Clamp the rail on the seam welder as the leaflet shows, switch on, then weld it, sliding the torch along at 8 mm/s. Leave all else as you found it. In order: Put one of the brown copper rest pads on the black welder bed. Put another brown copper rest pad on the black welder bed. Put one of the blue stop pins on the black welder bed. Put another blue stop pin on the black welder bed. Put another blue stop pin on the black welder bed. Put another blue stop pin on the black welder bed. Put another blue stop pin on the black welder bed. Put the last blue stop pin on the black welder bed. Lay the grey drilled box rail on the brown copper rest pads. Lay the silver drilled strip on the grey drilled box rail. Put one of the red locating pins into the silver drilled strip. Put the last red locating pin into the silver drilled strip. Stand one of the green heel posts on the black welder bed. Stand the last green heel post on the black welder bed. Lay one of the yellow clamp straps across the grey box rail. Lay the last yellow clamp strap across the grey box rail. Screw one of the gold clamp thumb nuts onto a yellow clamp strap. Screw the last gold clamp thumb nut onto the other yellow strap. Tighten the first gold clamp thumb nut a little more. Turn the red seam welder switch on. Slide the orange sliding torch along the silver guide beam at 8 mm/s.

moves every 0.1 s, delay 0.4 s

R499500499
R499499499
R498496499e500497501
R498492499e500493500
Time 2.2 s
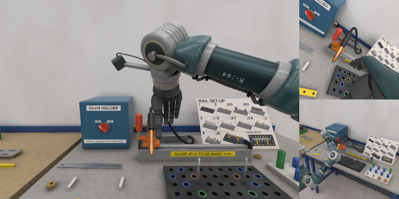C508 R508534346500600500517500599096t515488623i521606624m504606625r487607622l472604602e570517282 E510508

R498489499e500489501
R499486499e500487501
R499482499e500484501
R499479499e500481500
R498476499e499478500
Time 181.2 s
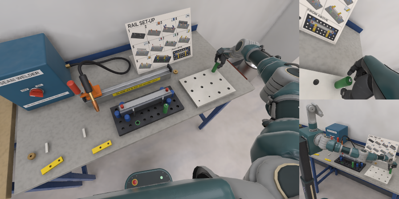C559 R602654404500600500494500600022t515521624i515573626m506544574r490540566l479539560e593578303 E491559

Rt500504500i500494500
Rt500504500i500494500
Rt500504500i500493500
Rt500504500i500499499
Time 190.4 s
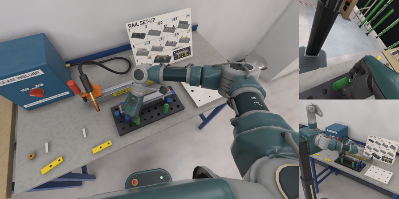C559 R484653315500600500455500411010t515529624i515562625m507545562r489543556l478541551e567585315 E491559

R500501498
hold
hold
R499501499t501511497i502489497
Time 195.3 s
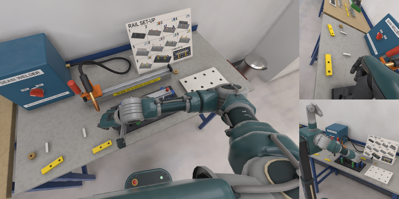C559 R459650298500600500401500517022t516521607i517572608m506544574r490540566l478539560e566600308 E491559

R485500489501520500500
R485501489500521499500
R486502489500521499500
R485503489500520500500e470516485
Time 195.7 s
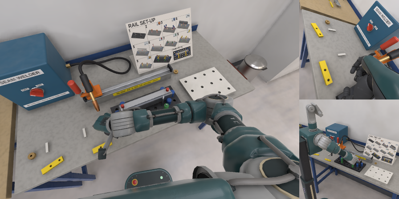C559 R454650294499600500410500544022t516521607i517573608m506544574r490540566l478539560e558609303 E491559

R485505489501520500500e471514484
R486509490501520500500
R486518490501519499500
R488528491500517499500
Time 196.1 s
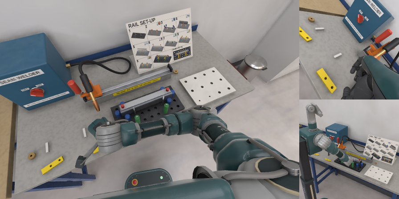C559 R448650291500600499427500568022t516521607i517573608m506544574r490540566l478539560e547618297 E491559

R492537493500511500500
R497543496e501508487
R500538499501501500500e505504493
R501528500e503503496
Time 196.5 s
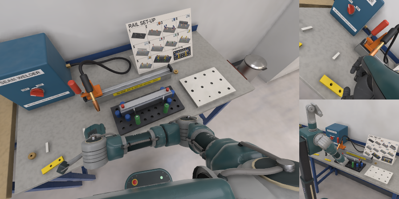C559 R443655287500600500447500585022t516521607i517573608m506544574r490540566l478539560e537624289 E491559

R500514499
R500506498
hold
hold
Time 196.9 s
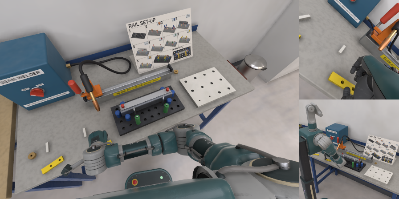C559 R442671286500600500454500589022t516521607i517573608m506544574r490540566l478539560e535628283 E491559

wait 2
R500502499
R500504499
R500506498
R500506498500499500500
R501506499
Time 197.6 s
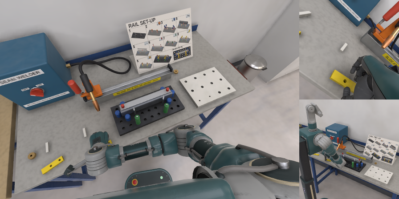C559 R442673286500600500454500589022t516521607i517573608m506544574r490540566l478539560e536628282 E491559

R501506500
R500507499
R499507499
R499506499
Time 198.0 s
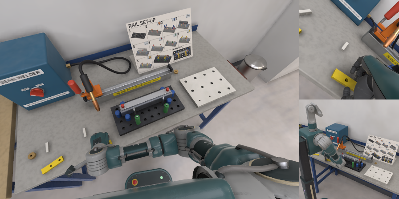C559 R442675286500600500453500588022t516521607i517573608m506544574r490540566l478539560e536628282 E491559

R500505499
R500500499
hold
hold
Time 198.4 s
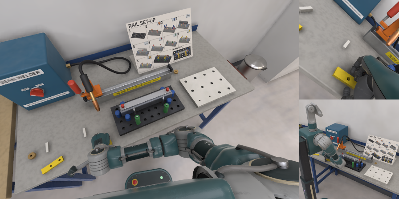C559 R442678286500600500453500588022t516521607i517573608m506544574r490540566l478539560e536629281 E491559

hold
hold
hold
Rt501504500i500497501
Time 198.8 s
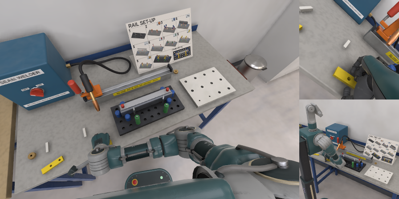C559 R442678286500600500453500588022t516521607i517573607m506544574r490540566l478539560e536629281 E491559

Rt501505500i500495501
R501501498
Ri501495500
Rt500502500i501495500
Ri500495500
Rt501503500i499500500
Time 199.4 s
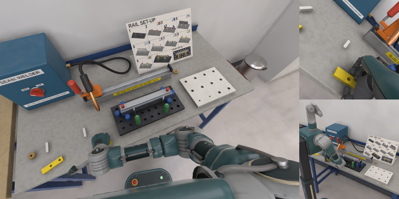C559 R442678286500600500453500588018t517524607i517570608m506544574r490540566l478539560e536629281 E491559

Ri500501500
Rt500504498i501495498m500500499r500500499l501500499
Rt500509496i502489495m500500497r500500497l501500497
Rt501513494i503485493
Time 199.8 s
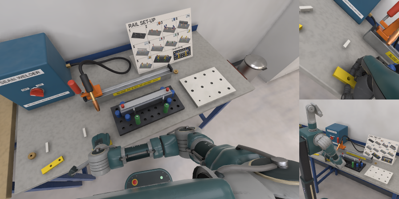C559 R442678286500600500453500588012t517527607i518564608m506544574r490540566l478539560e537629281 E491559

R499501499m500500497r500500497l501500497
Rt501514494i502485493m500500497r500500497l501501497
Rm500500497r500500497
Rm500500497r500500497l500500498
Rm500500497r500501497l500500498
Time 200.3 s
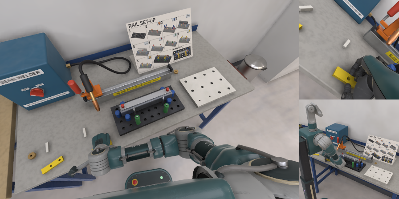C559 R442678286500600500453500588010t518529606i519563607m506544571r490540564l479539557e537629281 E491559

hold
R499500499m500500497r500501498l500501498
R499496499
R500491499
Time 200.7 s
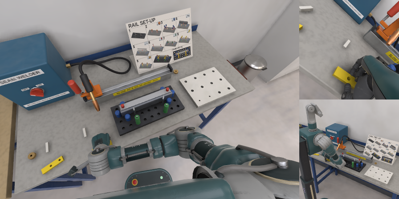C559 R442678286500600500453500588010t517529607i518563608m506544567r490540560l479540554e536629281 E491559

R500478499i503485492m500501498r500501499l500501499
R499465499
R499451500e492493511
R499443500r499501499e488491514
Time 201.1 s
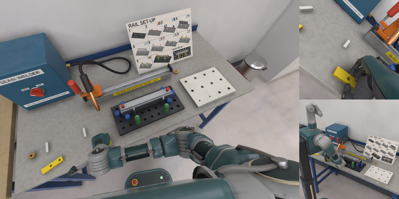C559 R442677286500600500453500588010t518529607i518563608m506544564r490541558l479540552e537629281 E491559

R504440502500502500500e488491514
R511442506500505500500e491491512
R523451513500509500500e501493511
R536462520500513499500e513495510
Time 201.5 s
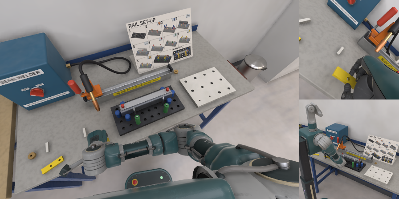C559 R442662286500600500453500588010t518529607i518563608m506545563r490542557l478541551e536628283 E491559

R546477526500517499500e525498507
R551489529500519499500e534499503
R551497529500519500500e537507489
R549499527500518500500e531519464
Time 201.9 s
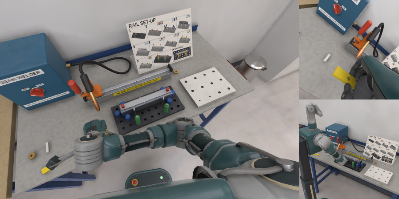C559 R449641290499600500460500592010t518529607i518563608m506545563r490542556l478541551e533624288 E491559

R549500526500518499500e525523454
R550500527501518499500e523516460
R551500530501519499500e524508473
R552500531501520499500e524503482
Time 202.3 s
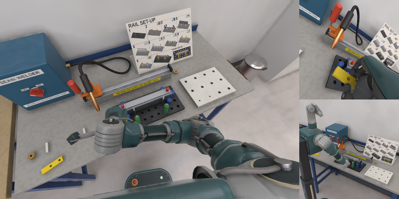C559 R468637301499600500484500599010t518529607i518563608m506545563r490542556l478541551e545624288 E491559

R553500531501520499500e524499488
R552500530501519499500
R552499530501519499500
R552499530501519499500
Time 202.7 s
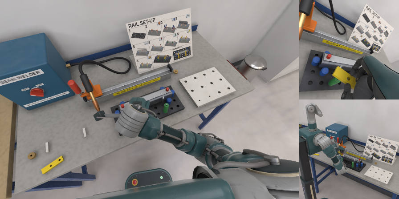C559 R488637313499600499509501600010t518529607i518563608m506545563r490542556l478541551e555631273 E491559

R552499529500519499500
R551499529500519500500e519493502
R551499529501520500500e518492504
R552498530501520499500
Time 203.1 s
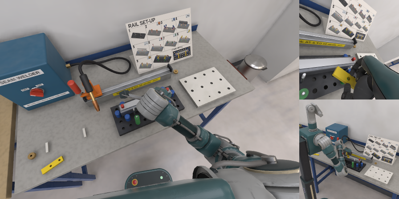C559 R509637325500600500535500594010t518529607i518563608m506545563r490542556l478541551e564630269 E491559

R552498530501519499500
R551498529501519499500
R551499529501519499500
R551498529500519500500e509490512
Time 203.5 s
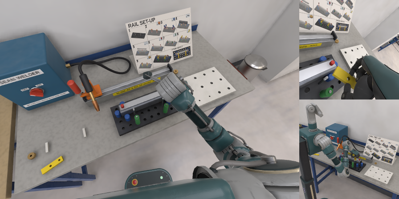C559 R530637337499600500559501581010t518529607i518563608m506545563r490542556l478541551e571628269 E491559

R550498529500518500500e508489515
R549498528501518499500e506489516
R541500523501516499500e503491514
R529503515501511499500
